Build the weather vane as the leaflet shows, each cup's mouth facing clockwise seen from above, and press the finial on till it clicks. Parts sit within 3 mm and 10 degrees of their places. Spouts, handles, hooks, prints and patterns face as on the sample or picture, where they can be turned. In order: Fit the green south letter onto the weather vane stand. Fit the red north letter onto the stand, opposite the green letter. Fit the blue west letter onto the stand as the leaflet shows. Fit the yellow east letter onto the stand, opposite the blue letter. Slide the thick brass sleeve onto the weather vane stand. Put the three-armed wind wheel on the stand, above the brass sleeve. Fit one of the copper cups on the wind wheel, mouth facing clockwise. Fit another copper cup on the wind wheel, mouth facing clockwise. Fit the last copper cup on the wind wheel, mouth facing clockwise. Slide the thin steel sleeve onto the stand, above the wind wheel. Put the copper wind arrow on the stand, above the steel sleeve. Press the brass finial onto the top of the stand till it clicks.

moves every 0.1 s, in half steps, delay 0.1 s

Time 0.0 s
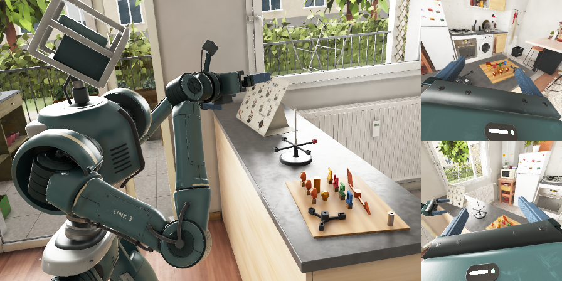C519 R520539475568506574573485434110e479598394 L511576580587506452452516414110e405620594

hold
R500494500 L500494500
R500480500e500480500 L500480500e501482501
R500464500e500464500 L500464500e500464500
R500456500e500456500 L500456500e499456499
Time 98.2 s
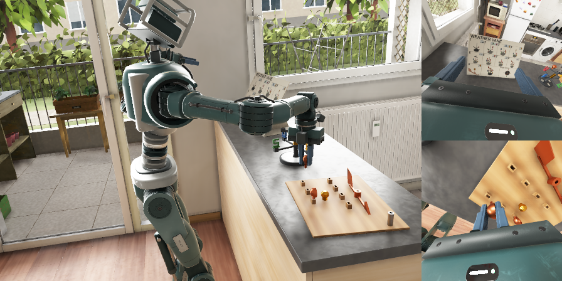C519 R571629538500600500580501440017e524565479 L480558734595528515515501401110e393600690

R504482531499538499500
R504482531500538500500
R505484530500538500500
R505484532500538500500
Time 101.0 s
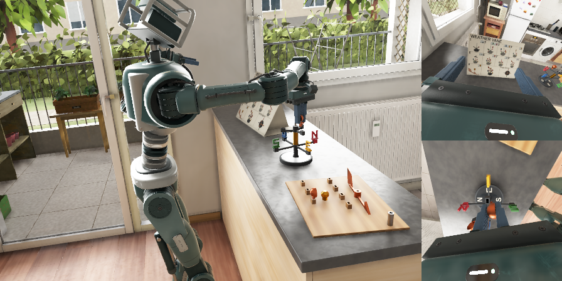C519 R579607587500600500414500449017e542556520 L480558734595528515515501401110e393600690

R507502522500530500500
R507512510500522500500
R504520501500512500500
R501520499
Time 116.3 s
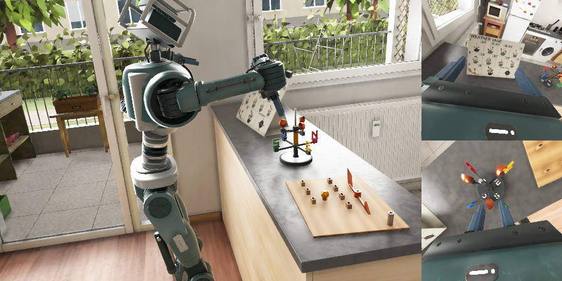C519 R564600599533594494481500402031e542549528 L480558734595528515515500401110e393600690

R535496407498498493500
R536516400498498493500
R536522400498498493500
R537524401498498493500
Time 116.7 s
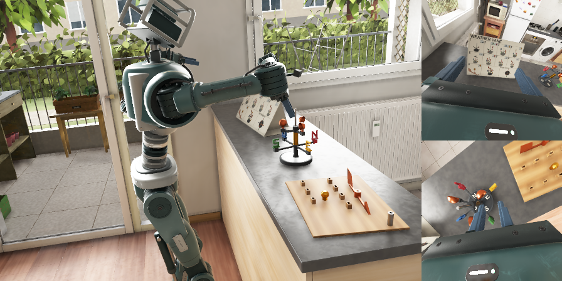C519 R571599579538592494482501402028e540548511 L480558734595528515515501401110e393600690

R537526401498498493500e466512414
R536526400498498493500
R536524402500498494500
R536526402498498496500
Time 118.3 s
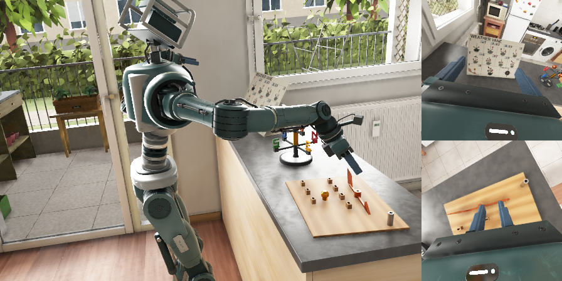C519 R602621497555583494489500401028e507562464 L480558734595528515515501401110e393600691

R531524414500498494500
R529528418498498496500
R531526422500498494500
R527526430500498494500
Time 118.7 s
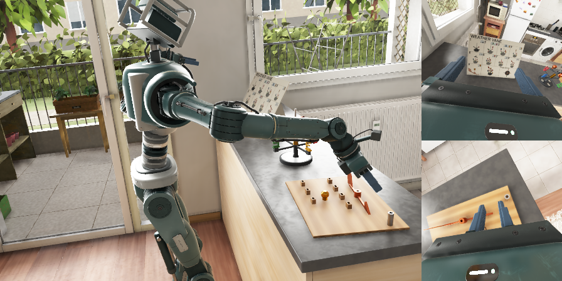C519 R608627479559581494490500401028e505563463 L480558734595528515515501401110e393600690

R523528440500498494500
R514528461
R506526484
R501516499
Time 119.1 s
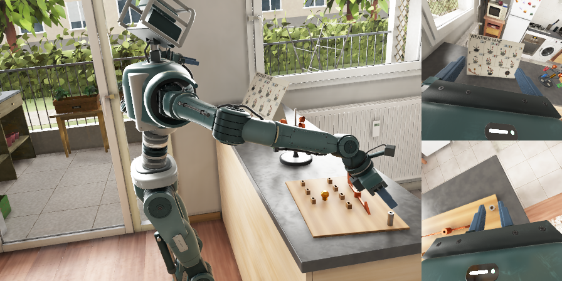C519 R612633468561579495491500400028e507565464 L480558734595528515515501401110e393600690

R500506500
hold
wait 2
R502512504
R506526505
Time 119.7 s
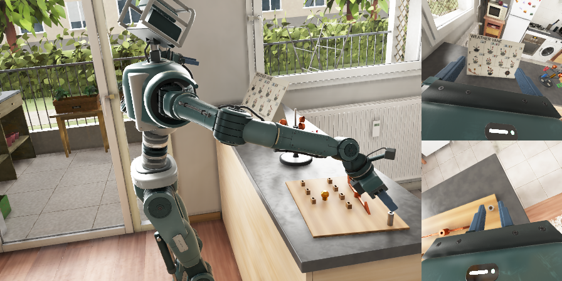C519 R612634467561579495491500400028e508566465 L480558734595528515515501401110e393600690

R509536505
R509536505
R507532504
R506530500
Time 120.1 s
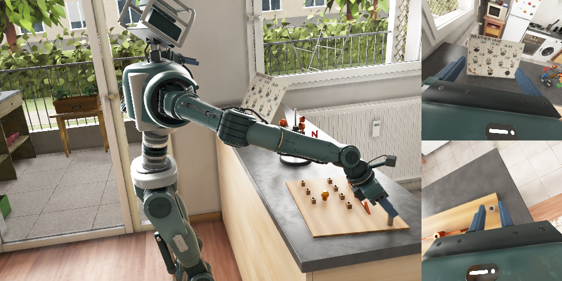C519 R614640469561579495491500400028e511568467 L480558734595528515515501401110e393600690

R506526500
R506522500e512500511
Re510498507
hold
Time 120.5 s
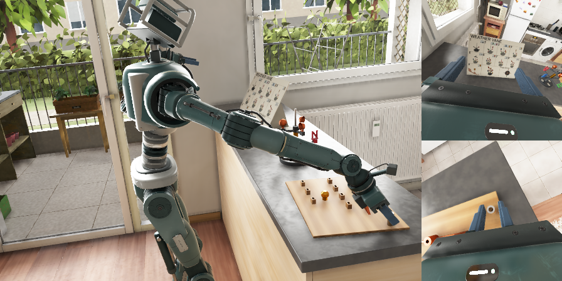C519 R615646469561579495491500400028e513570469 L480558734595528515515501401110e393600690

hold
R500500500500500500472
hold
hold
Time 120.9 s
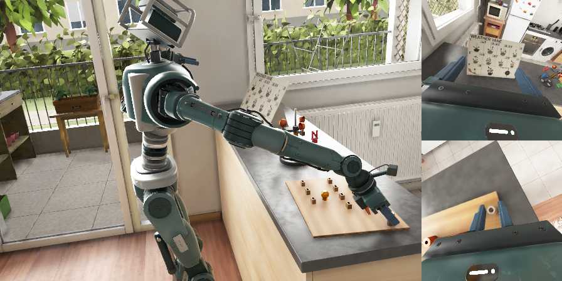C519 R615646469561579495491500400028e514570470 L480558734595528515515501401110e393600690

hold
hold
hold
R497486506
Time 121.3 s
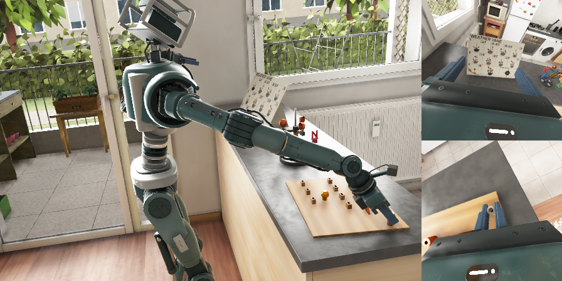C519 R615646469561579495491500400014e514570470 L480558734595528515515501401110e393600690

R494470516
R486456539500498500500
R478452562500496500500
R472448577500494500500
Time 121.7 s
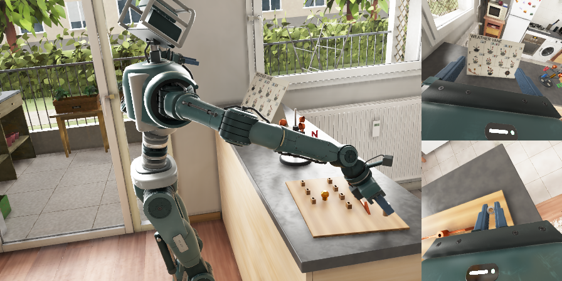C519 R613640475561579495492500400014e512567468 L480558734595528515515501401110e393600690

R468446588500494500500
R467448592500494500500
R468450593500494500500
R467454595500494500500
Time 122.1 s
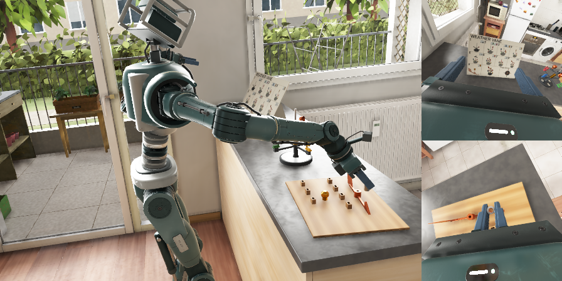C519 R606629493562579498496500400014e507564464 L480558734595528515515501401110e393600690

R467454595500494500500
R467456595500494500500e516486506
R465456596500494500500e519484515
R465458596500494500500e526484519
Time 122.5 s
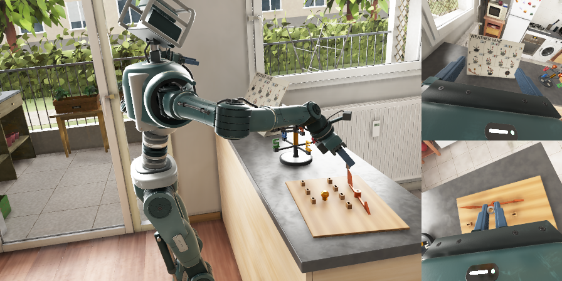C519 R599619514562579500501500400014e508562465 L480558734595528515515501401110e393600690

R465460596501494501500
R467458597501494501500
R465458596499494501500
R465460596499494501500
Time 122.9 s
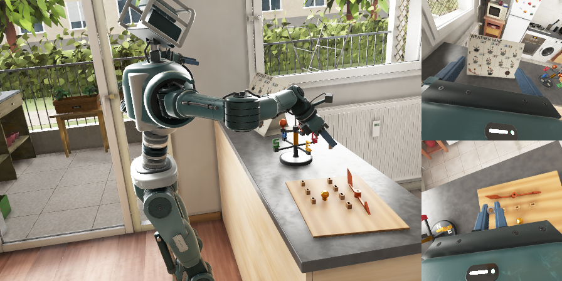C519 R592610534562579503505501400014e514559470 L480558734595528515515501401110e393600690

R467460595500494500500
R468460593500494500500e544474549
R468460593500494500500e545470555
R467462592500494500500e543476559
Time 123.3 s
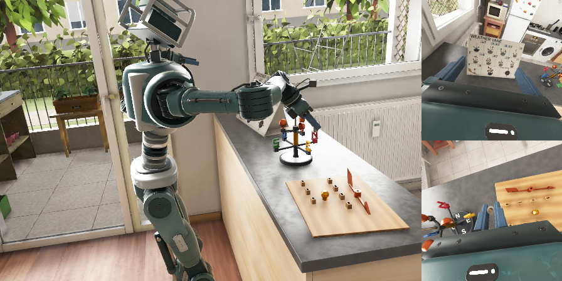C519 R585602552561579505509500400014e524555479 L480558734595528515515501401110e393600690

R468464590500494500500e541478562
R469466589500494500500e538476568
R471466587500494500500e532470568
R469468586501494499500
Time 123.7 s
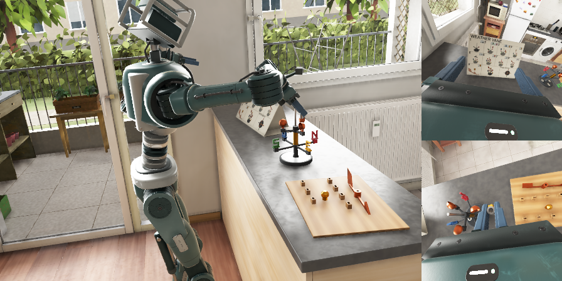C519 R577594574561579508513500401014e533550493 L480558734595528515515501401110e393600690

R469472586501494499500
R471474582500496500500
R475478577500496500500
R487492559500496500500
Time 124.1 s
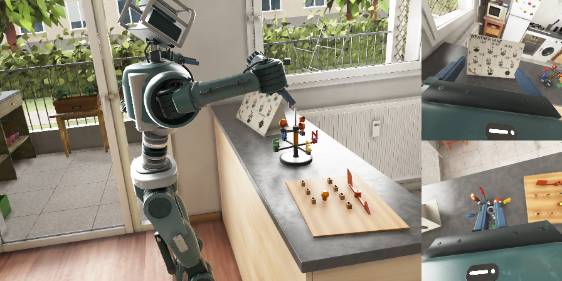C519 R571588592561579511517500401014e538545509 L480558734595528515515501401110e393600690

R501506537
R506516517
R505518507
R503512500
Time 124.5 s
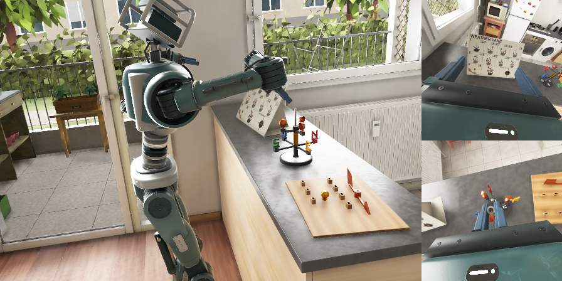C519 R571589599560579511518500402014e540545517 L480558734595528515515501401110e393600690

hold
hold
hold
hold
R513502501
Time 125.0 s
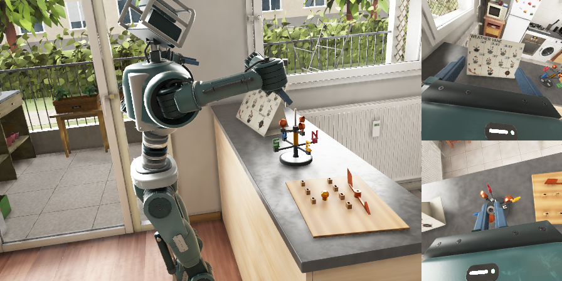C519 R571590599560579511518500402014e541545517 L480558734595528515515501401110e393600690

R526504505
R528506505
R527504503
R521502503
